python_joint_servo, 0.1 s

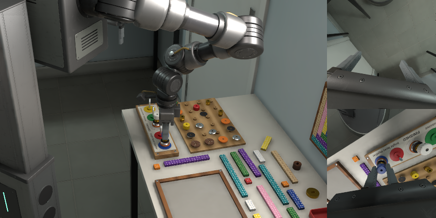R joints 64 44 -121 121 -53 -40 -141, 283 -290 76, 0 0 -100, 88 48 0, 25. L joints 38 -6 -6 65 -3 -103 11, 633 172 170, 0 0 -100, 0 100 0, 110. Torso joints 888. Camera -801 -832 1010, 73 37 -57, 48 -88 3
right.servo_j([1.112, 0.771, -2.116, 2.110, -0.920, -0.706, -2.455])
right.gripper.move(0.025)
left.servo_j([0.670, -0.098, -0.105, 1.126, -0.050, -1.803, 0.192])
left.gripper.move(0.110)
torso.move(0.888)

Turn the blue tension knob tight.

right.servo_j([1.111, 0.771, -2.114, 2.109, -0.922, -0.706, -2.434])
right.gripper.move(0.000)
